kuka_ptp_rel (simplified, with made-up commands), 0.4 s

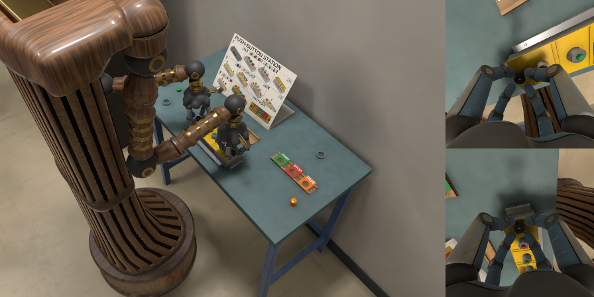R joints 3 -17 7 123 2 -106 -128, 388 -307 86, -1 0 -100, -48 88 1, 36, tips 0 -27 179, 28 0 179, 0 28 179, -28 0 179. L joints -63 -1 21 108 1 -107 147, 413 -50 86, 0 0 -100, 26 -97 0, 35, tips 0 27 178, 27 0 179, 0 -27 179, -27 0 179. Torso joints 638. Base. Camera -389 -1063 1458, 43 45 -78, 73 -68 1

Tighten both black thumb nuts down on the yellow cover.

R: PTP_REL {A1 -7.71, A2 -0.72, A3 5.73, A4 -0.82, A5 1.90, A6 1.39, A7 -34.19}
R: GRIP(35.7)
L: PTP_REL {A1 0.83, A2 0.04, A3 -0.76, A4 -0.82, A5 -0.02, A6 0.63, A7 17.15}
L: GRIP(35.3)
